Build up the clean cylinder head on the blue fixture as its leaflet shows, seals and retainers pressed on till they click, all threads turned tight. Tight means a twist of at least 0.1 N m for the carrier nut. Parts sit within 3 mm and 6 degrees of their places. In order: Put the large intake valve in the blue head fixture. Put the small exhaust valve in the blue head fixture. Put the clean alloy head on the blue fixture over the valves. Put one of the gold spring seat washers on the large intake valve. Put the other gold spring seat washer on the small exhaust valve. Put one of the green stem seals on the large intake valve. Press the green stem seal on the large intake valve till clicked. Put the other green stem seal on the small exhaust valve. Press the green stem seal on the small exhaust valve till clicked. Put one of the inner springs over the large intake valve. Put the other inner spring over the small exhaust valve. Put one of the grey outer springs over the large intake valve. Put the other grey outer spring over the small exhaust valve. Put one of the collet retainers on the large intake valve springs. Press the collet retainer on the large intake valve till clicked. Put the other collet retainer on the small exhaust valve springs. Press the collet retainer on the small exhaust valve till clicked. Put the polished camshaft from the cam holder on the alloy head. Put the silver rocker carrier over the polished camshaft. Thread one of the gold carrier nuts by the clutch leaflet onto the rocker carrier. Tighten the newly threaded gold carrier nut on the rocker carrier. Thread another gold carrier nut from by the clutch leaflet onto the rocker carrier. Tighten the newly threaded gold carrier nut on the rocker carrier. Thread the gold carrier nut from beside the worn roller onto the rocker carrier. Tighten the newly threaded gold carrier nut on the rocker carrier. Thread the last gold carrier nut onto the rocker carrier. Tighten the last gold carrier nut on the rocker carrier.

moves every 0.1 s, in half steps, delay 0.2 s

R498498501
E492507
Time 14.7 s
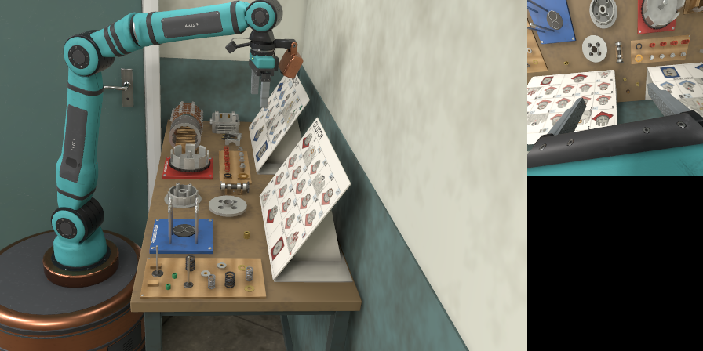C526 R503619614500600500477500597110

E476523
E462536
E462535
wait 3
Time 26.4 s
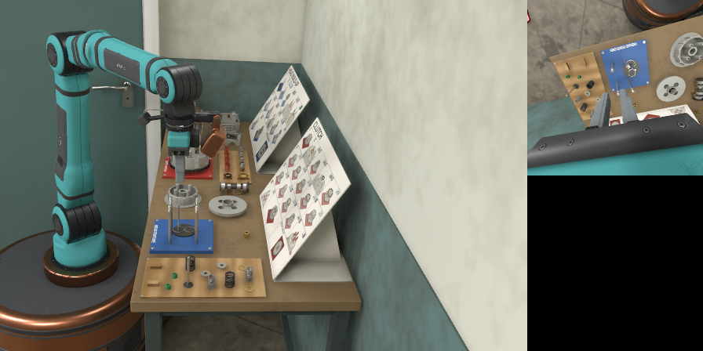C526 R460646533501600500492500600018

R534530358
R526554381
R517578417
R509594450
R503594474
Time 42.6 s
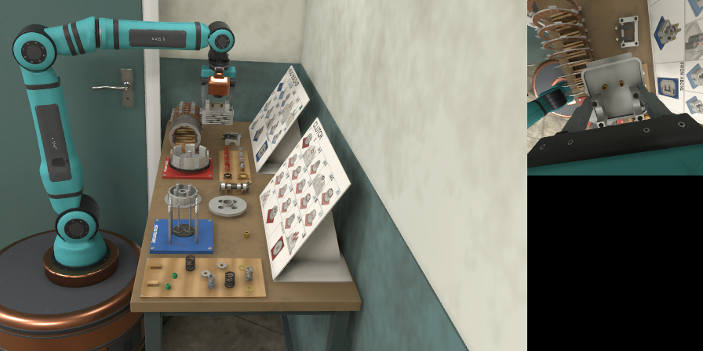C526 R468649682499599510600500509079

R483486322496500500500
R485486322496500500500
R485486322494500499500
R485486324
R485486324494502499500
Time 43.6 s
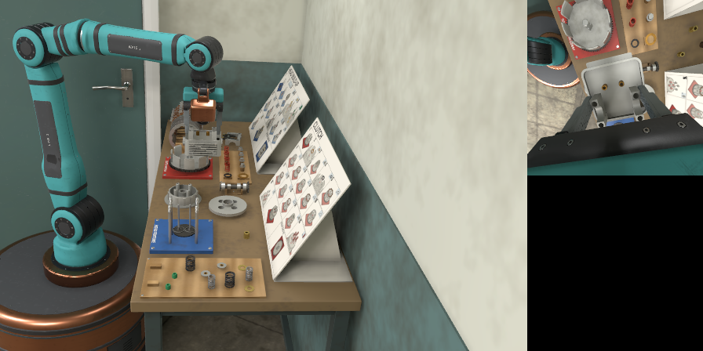C526 R463647611500600505600500509079

R484486324494500499500
R484486324
R483486330496500500500
R485486338496500500500
R486494364496500500500
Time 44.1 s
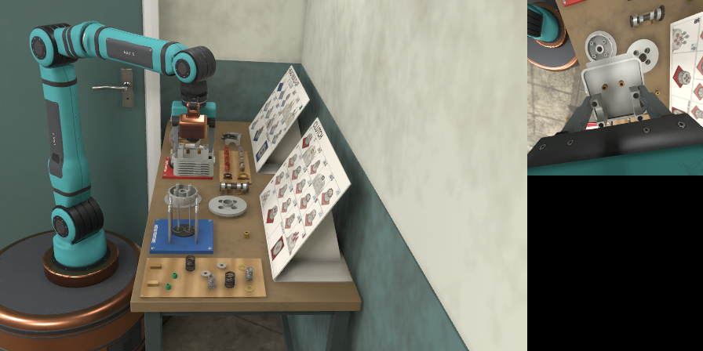C526 R460647575500600502600500509079

R489504405496500500500
R493508447
R494502477
hold
hold
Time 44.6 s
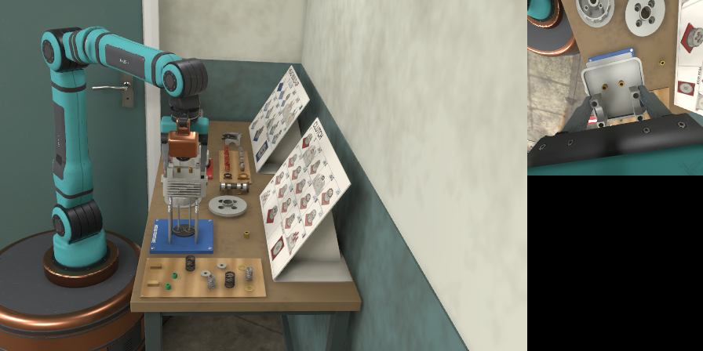C526 R459648552500600500600500509079

hold
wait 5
R497490506
hold
hold
hold
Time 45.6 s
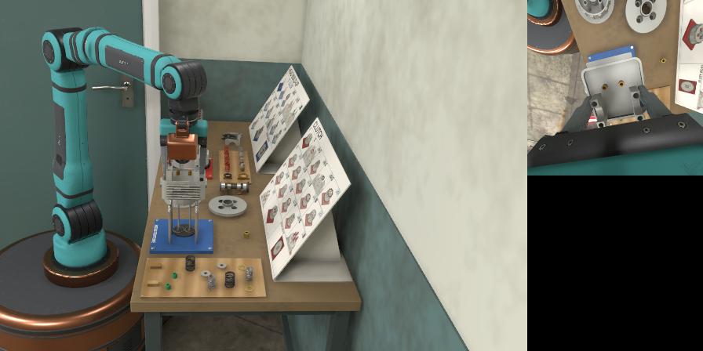C526 R458649552500600500600500509079

hold
R498496496508500501500
R499500492518500500500
R501506488524500500500
R501508486522500500500
R499510492514500501500
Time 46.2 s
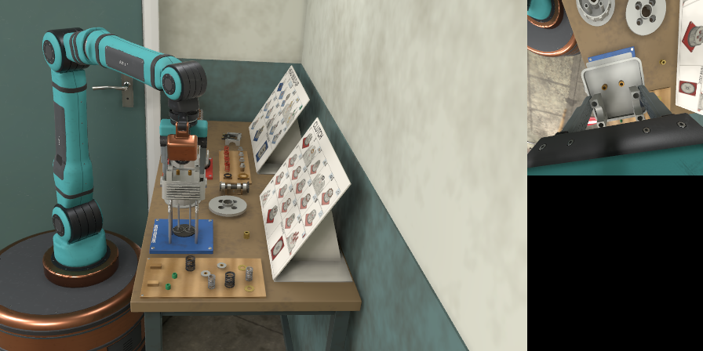C526 R458649552500600506600500509079

R496514496
R498520500
R498526502
R498530502
R498528502
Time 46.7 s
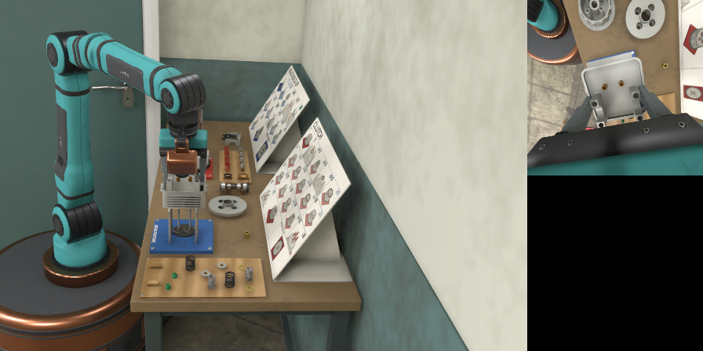C526 R459654550499599514600500509079

R498524502
R498520502
R498518502
R496522502
R496534502
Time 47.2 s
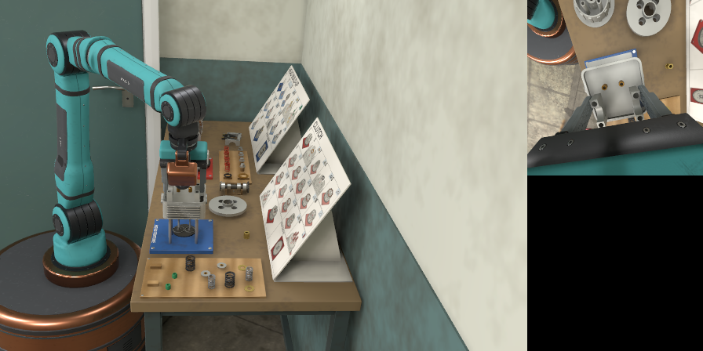C526 R459661550499599514600500509079

R496548502
R498556500
R498558502
R498546502
R498532502
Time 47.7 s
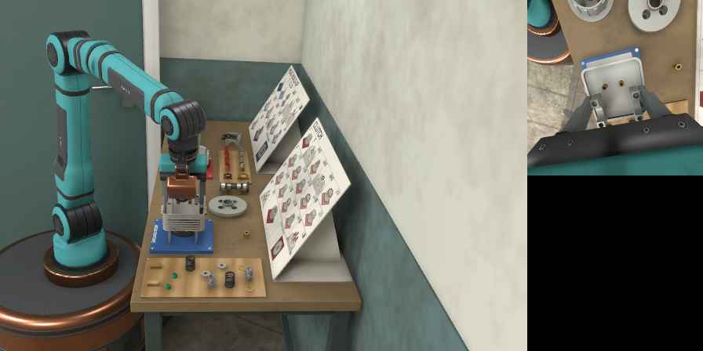C526 R459672550499599514600500509079

R498520502
R498514500
hold
hold
R498498502
